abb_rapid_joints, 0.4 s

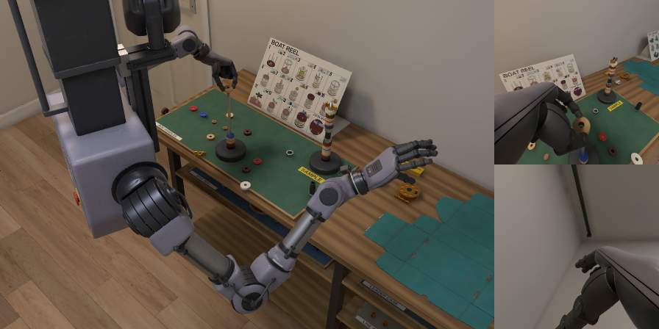R joints 26 14 111 138 30 -136, 684 -318 495, 92 -36 -18, 16 -9 98, 96, tips 15 -12 123, 26 105 124, 5 106 125, -16 106 122, -40 102 103. L joints 15 63 100 79 -69 27, 523 470 315, -1 -49 -87, -99 -11 8, 14, tips 16 -27 124, 22 -66 125, 5 -45 63, -12 -43 56, -28 -40 50. Torso joints 491. Base. Camera -125 -1034 1369, 33 68 -66, 90 -44 -1
T_ROB_R: MoveAbsJ [25.8,14.3,110.5,137.9,30.2,-135.7], vmax, fine, tool0;
T_ROB_R: g_MoveTo 96.0;
T_ROB_R: Set_thumb [15.0,-12.1,123.1];
T_ROB_R: Set_index [25.9,105.5,124.4];
T_ROB_R: Set_middle [5.0,106.4,125.3];
T_ROB_R: Set_ring [-16.1,106.2,121.7];
T_ROB_R: Set_little [-39.7,102.0,103.2];
T_ROB_L: MoveAbsJ [14.6,63.0,100.4,79.3,-69.2,27.1], vmax, fine, tool0;
T_ROB_L: g_MoveTo 13.5;
T_ROB_L: Set_thumb [15.7,-27.0,124.3];
T_ROB_L: Set_index [22.2,-65.8,125.1];
T_ROB_L: Set_middle [5.0,-45.3,62.7];
T_ROB_L: Set_ring [-11.7,-42.6,56.1];
T_ROB_L: Set_little [-27.8,-40.3,50.5];
Set_torso [490.8];
Set_base [0.0,0.0,0.0];

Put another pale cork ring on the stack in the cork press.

T_ROB_R: Set_index [25.9,105.4,124.4];
T_ROB_R: Set_ring [-16.1,106.2,121.8];
T_ROB_L: MoveAbsJ [13.8,62.3,100.0,78.7,-68.4,26.4], vmax, fine, tool0;
T_ROB_L: g_MoveTo 0.0;
T_ROB_L: Set_thumb [18.3,-41.1,120.9];
T_ROB_L: Set_index [21.2,-53.5,121.7];
T_ROB_L: Set_middle [5.0,-45.4,62.7];
T_ROB_L: Set_ring [-11.6,-42.6,56.0];
T_ROB_L: Set_little [-27.5,-39.9,50.9];
